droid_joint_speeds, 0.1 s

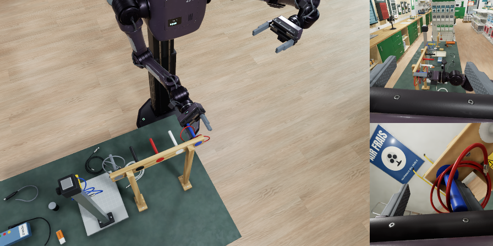R joints -3 -8 -11 110 12 -16 -146, 631 -141 1206, 100 -1 0, 0 -70 -71, 70. L joints 53 66 -24 103 -48 50 -112, 502 167 1473, 14 -99 -7, -98 -13 -12, 110. Torso joints 916. Base. Camera 1031 -470 2174, -42 26 -87, 44 89 5

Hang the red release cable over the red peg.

[-0.01, 0.00, -0.01, 0.01, 0.02, 0.00, -0.02, 0.73, 0.00, 0.00, 0.00, 0.00, 0.00, 0.00, 0.00, 0.00, 0.000, 0.000, 0.000, 0.00]
